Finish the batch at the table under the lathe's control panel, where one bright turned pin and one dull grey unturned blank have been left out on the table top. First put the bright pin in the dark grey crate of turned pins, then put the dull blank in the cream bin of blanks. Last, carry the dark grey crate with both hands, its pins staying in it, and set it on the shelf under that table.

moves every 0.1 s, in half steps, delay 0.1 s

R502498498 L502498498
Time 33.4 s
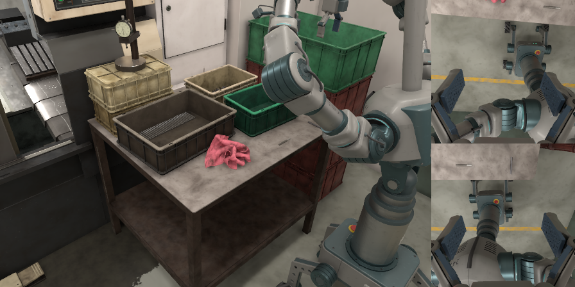C534 R609597576501600499572500570096e684570587 L552593502500600501572500569096e546578432

B501504499
B505514498
R500496498 L500498498 B511528497
B515541495
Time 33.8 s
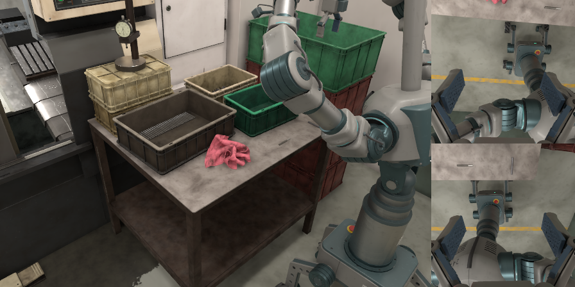C534 R608597576500600499572501570096e681570586 L551593502499600500572501569096e543578431

B518551494
B520555493
B520554493
B519550494
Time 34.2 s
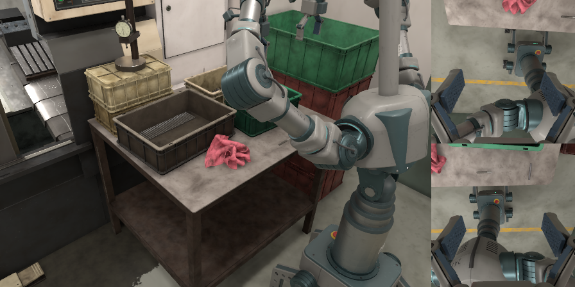C534 R582597564501600500573499568096e657569573 L524594491500600501574499568096e515579421

B516542495
B512530496
L515492507 B507517498
hold
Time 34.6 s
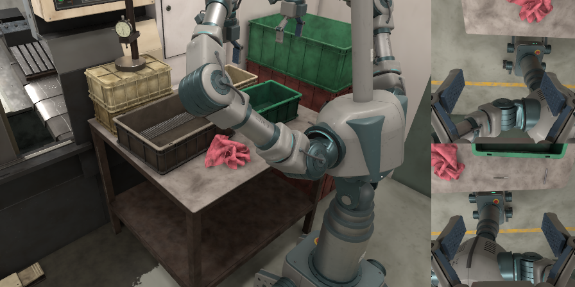C534 R569597559502600500574499567096e647570569 L510594487501600501574499567096e503577419

hold
hold
hold
hold
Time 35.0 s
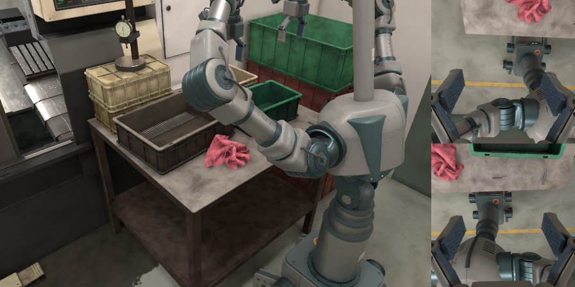C534 R572597561500600499574500567096e647570569 L513593489499600500575500567096e502577419

hold
hold
hold
R504498501
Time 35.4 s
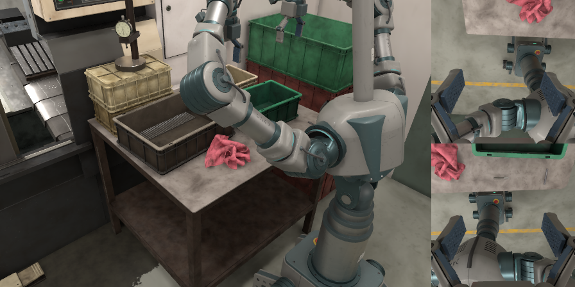C534 R570597560501600499574500567096e645570568 L510593487500600501574500567096e501578418

hold
R504498501 B500500500
R501498496498502502500
R496500491495504505500
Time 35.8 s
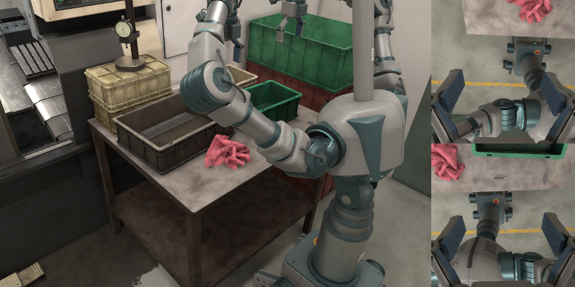C534 R570597560501600499575500567096e645570568 L511593488500600501574500567096e501578418

R491502486490508508500
R488504479485512511500
R481504473481516514500e507506508
R477502466474520517500e508508508
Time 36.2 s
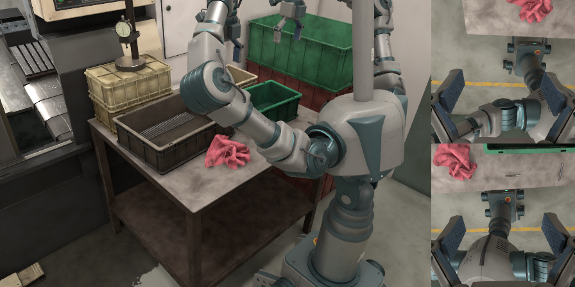C534 R567598556494599491579511561096e645571569 L511593487500600501574500567096e501578418

R474496461467524519500e512512513
R469492456459530520500e513516517
R466484452453536520500e514518519
R464474449445540519500e516520520
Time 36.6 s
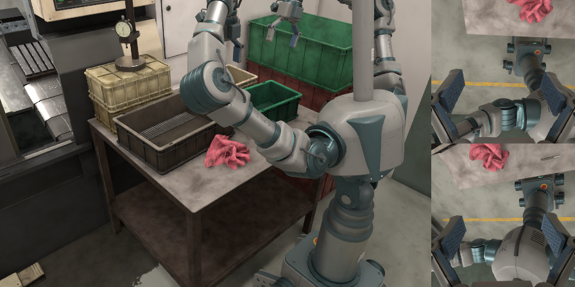C534 R560598547476592468586535537096e648573571 L511593487500600501574500567096e501578418

R464464451437544515500e518522520
R462452457430548511500e520524521
R463440465421552507500e524526522
R463428480411554503500e526528522
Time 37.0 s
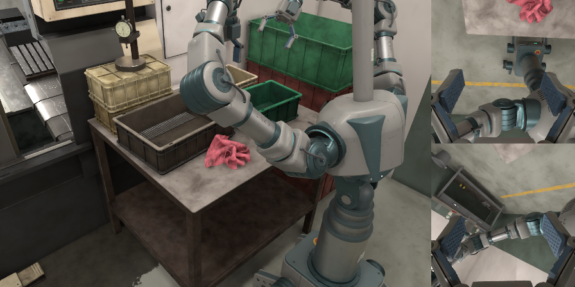C534 R551589537452566442586548485096e653576574 L511593487500600501574500567096e501578418

R466420497404554499500e526528522
R469418518397554494500
R473418541390554488500
R475426566383552485500
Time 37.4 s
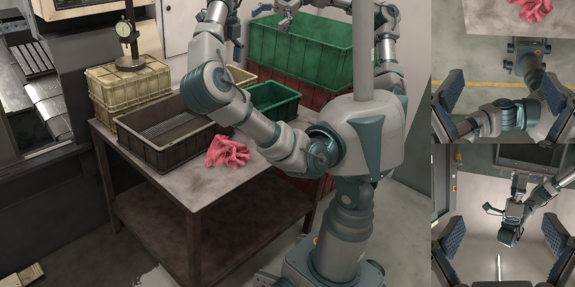C534 R542571540424516437564501423096e661583579 L511593487500600501574500567096e501578418

R480442590377550483500
R488462610373550480500
R497486626371548480500
R505512634371546482500
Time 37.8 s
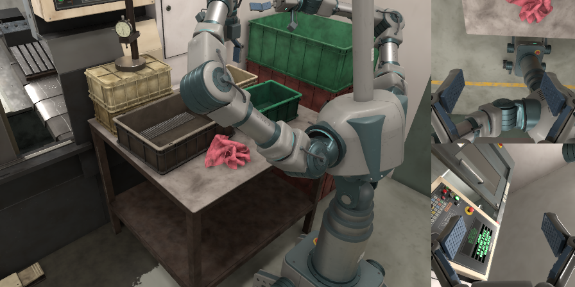C534 R538563559407486466534432435096e666588582 L511593488500600501574500567096e501578418

R515544638371546482500
R528574635371548482500e531532509
R543600624375550483500e529530506
R557618607379554484500e525530506
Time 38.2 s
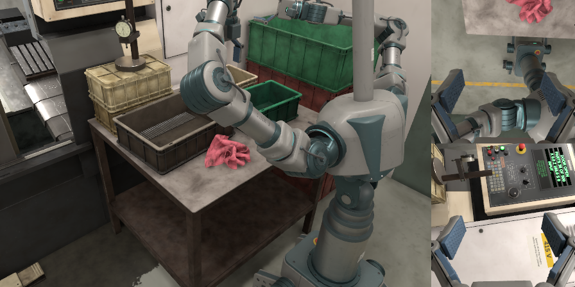C534 R542576589402491516512402516096e673596584 L511593488500600501574500567096e501578418

R565636586385554481500e526528504
R576648564392556480500 L500498498
R588650540400560480500
R599646517411560476500
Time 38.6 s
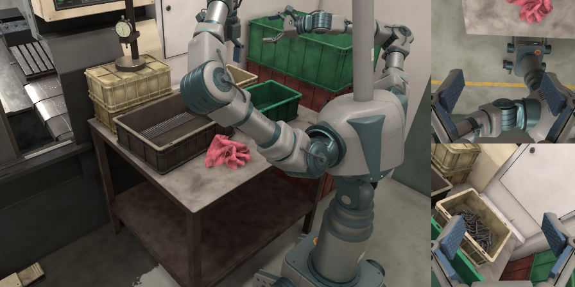C534 R560610607420537548526450582096e682605585 L511593488500600501574500567096e501578418

R607640497419556470500
R611630479426550465500
R612616463432544463500
R609598450439538460500e520512494
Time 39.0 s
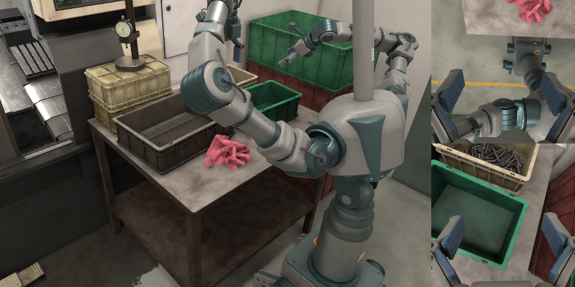C534 R581636604448574543550486586096e687610585 L511593488500600501574500567096e501578418

R603576443447532462500
R593558440455528463500
R582544444462522467500
R571532448468518468500
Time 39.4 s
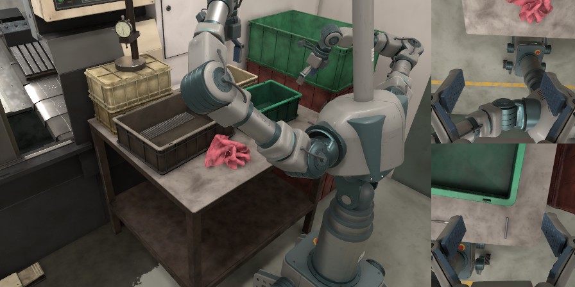C534 R605653591481597517568501573096e694615583 L511593488500600501574500567096e501578418

R561520456473514474500
R547512465480510479500
R535506473485506484500
R520502482490504490500
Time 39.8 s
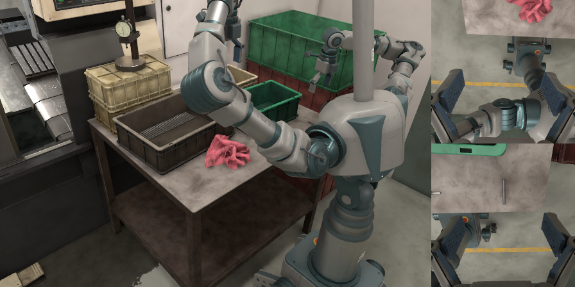C534 R615657584497600503574500568096e695617582 L511593488500600501574500567096e501578418

R508500492
R503498497
hold
hold
hold
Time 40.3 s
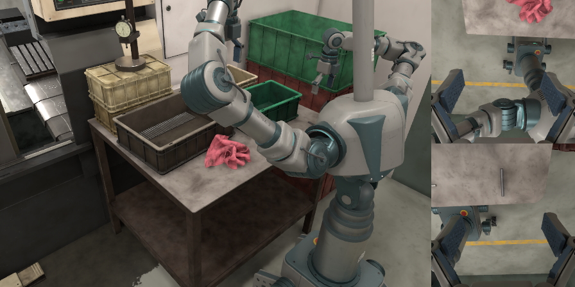C534 R617657582500600500575500567096e696617582 L511593488500600501574500567096e501578418

hold
R499494496
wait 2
R500496498500500500460 L502500498500502500460
R500500498500500500460 L516514512500508500460e486510517
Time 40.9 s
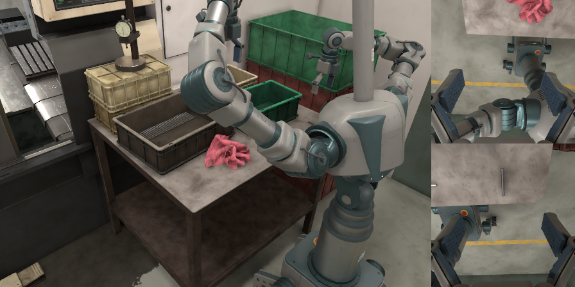C534 R616657582500600500575500567096e695617582 L511593488500600501574500567096e501578418

R500506498500500500460 L531528525500518500460e481512531
R500514498500500500460 L546546541500526500460e488508538
R502518498500500500475 L560558552500534500469e492502545
R502520498 L566562555500536498500e494500554
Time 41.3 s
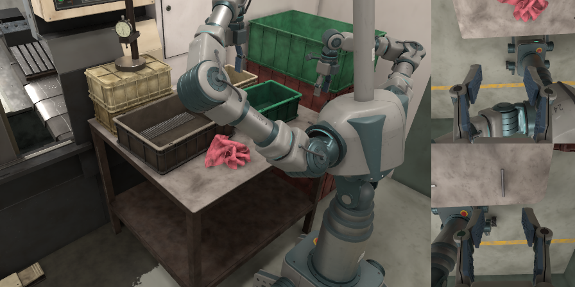C534 R616659582500600500575500567036e696618582 L519602495499600500584500554039e498579426

R500518498 L566560555502536498500e495500558
R500518498 L564562555502538498500e498502565
R500518498 L564564555500538498500e501504572
R500520498 L564564555500536498500e504506577
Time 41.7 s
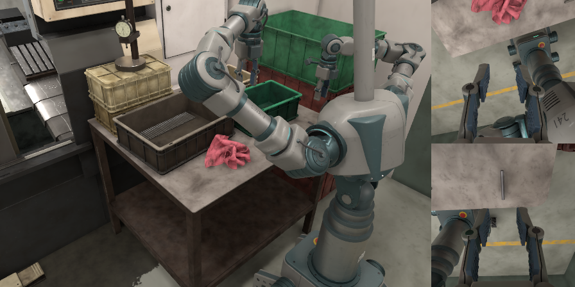C534 R617664582500600500575500567035e696620582 L533616508500600500596500529036e498579439

R501518496 L563562557502538498500e507508579
R501516496 L564562555502538500500e510512584
R500518498 L564564555502536500500e514516587
R498518498 L563564557502538498500e520520588
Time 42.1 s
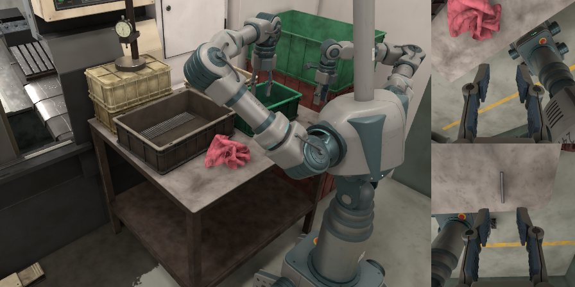C534 R617669582500600500575500567035e697621582 L547630520499600500600501501036e501581457

R500518498 L562562554500538498500e522524587
R500518498500498500500 L557558549500536498500e525528583
R499516496 L551556546502536498500e525530575
R499518496 L546558541502536498500
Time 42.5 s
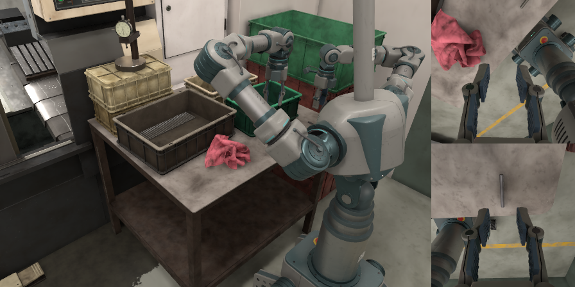C534 R617673582500600500574500567035e697622582 L559642531500600499597500476036e505584471

R500518498 L543562536502534500500
R500518498 L541574536502530500500
R500518498 L539586535502530498500e525548563
R500518498 L536594532502534498500e526552559
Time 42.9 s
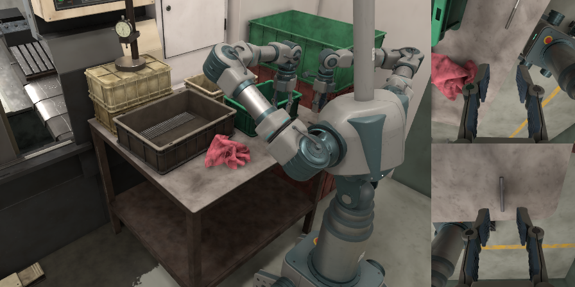C534 R617678582500600500574500567035e697623583 L569657540500600499588500452036e511592486

R498516498 L531592527502536500500
R499514496 L524580522502530500500
R500510498 L519562516502524500500
R501506496 L512542511502516500500
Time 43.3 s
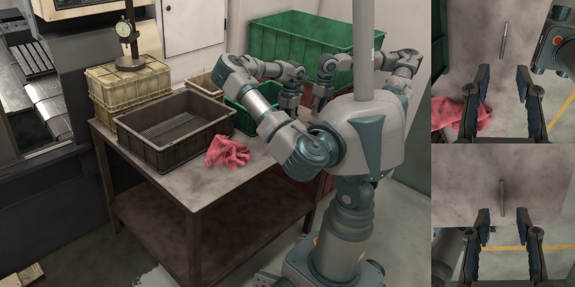C534 R617683582500600500574500567035e697625583 L576677547500600499574499432036e516603497

R501502496 L507526506502510500500
L504512501502506498500
hold
R498496498 L500496498500500500500
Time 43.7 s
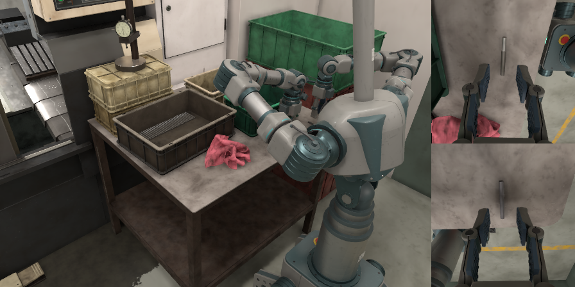C534 R617684582500600500574500567035e697625583 L578684549500600500567500426036e517608500

hold
hold
L498498498
hold
L499496496
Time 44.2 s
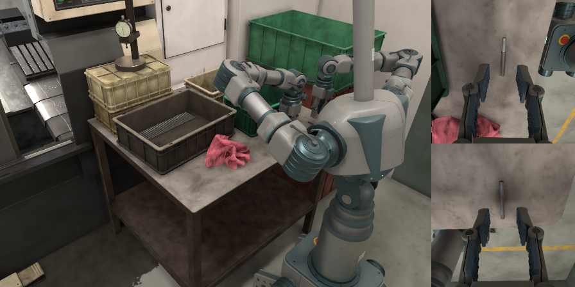C534 R617684582500600500574500567035e697625583 L578684549500600500567500426036e517608500

L499494496
hold
hold
hold
R501504496 L499504496
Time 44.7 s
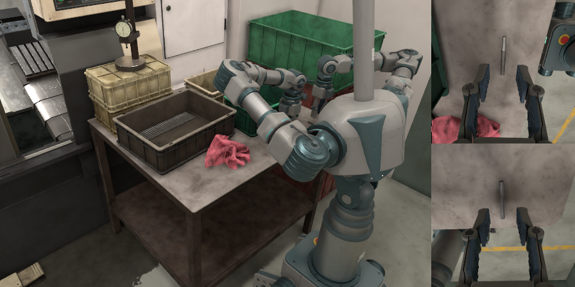C534 R617684582500600500574500567035e697625583 L578684548500600500567500426036e517608500

R501516496500500498500 L501516496
R501528494 L500530498
R501538494 L500542498502502500500
R503538495 L501540496
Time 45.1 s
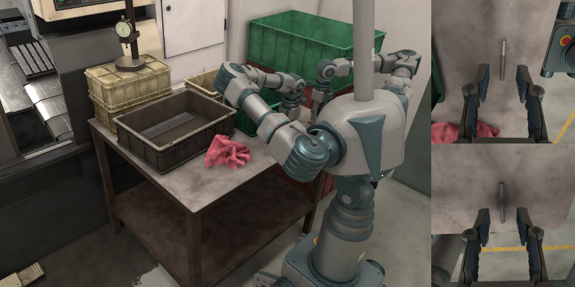C534 R617691582501600500574500567035e696627584 L578691548500600500566500425036e517612502

R503528495 L501530496
R501516494 L501518496
R501508496502498500500 L500510498
R498504498 L500506498
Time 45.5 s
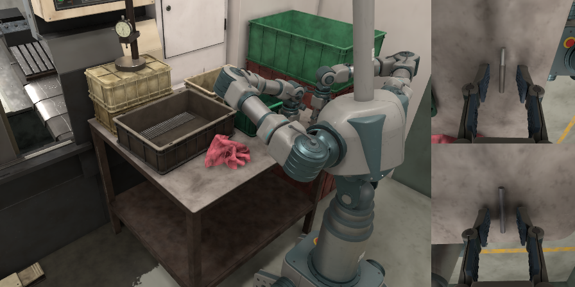C534 R617696581501600500574499568035e696628584 L578695548500600500566500425036e517614502

R498502498 L500504498
R500502500
R500502500 L500502498
R500504498
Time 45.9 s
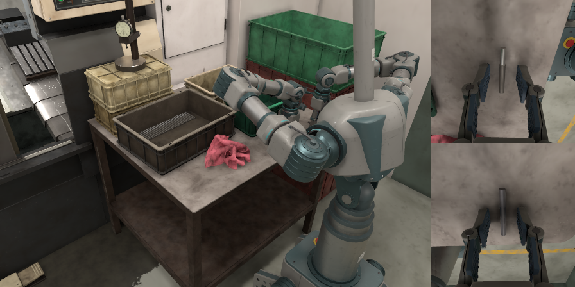C534 R617697581500600500573499568036e696628584 L578695548500600501566500425036e517615502

hold
hold
hold
R500500498500500500490 L500500498500502502490
R500500498500500500490 L500500498500502502490
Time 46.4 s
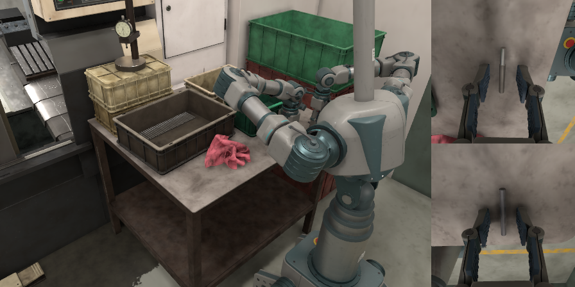C534 R617697581500600500573500568035e696628584 L578695548500600501566500425036e517615502

R502500500500502500490 L500500500500500500490
R500500500500502498490 L498500500500498500473
R500500498502500498477 L498500500
hold
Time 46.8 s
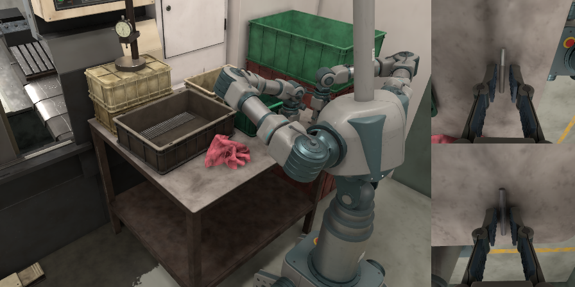C534 R617697581501600500574499567013e695628584 L578695548500600500566500425009e517615503

hold
hold
R500476498502494500500 L500474498500494500500
R500452498504488501500 L500446498500486500500
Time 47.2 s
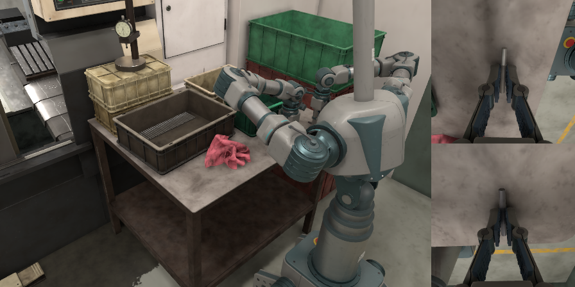C534 R617695581501600501573499569006e696628584 L578694548500600500568500426006e517614502

R500426498508482500500 L500416498500476500500
R501408496510478500500e496490499 L499398496500470500500e504446482
R498402498510476500500e498472498 L495392497500468500500e505444477
R496406499508476500500e492462498 L488396499500468500500e501450476
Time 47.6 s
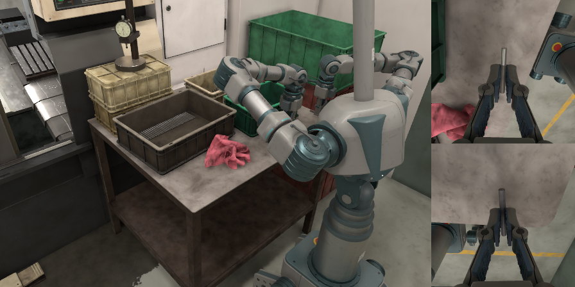C534 R617677581499600508561495579006e697625582 L578673548500600500581500442006e517602498

R484406507511476498500 L467408501500468500500e492460472
R470416514511476498500 L444428502500468500500e480474469
R455434521510474500500 L428452503500466500500e471484465
R445458527512472501500 L418474502500466500500e470494469
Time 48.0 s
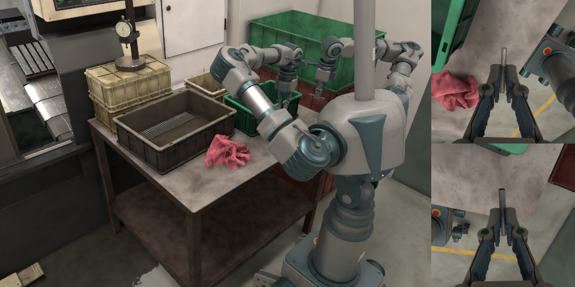C534 R613661584498599514547489588006e694617583 L569658549500600501592500461006e514595492

R435476535512472501500 L407490504500466502500e466502468
R426488539512474501500 L399496504500468502500
R419494542512474503500 L394498506500468500500
R417498543512476503500 L394498506500468500500
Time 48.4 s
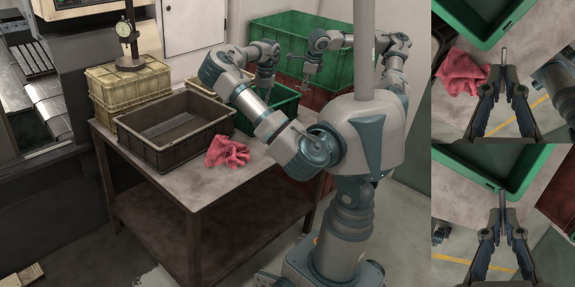C534 R595657593493597521526481595006e679609588 L545656551500600500599500489006e504596481

R417500543512476503500 L395498504500470502500
R417500543512476503500e431486514 L395498504500470502500e478512477
R417498543512476503500e430488509 L395498504500468502500e481510482
R416498545512476503500e430494509 L395496504502468502500e485512486
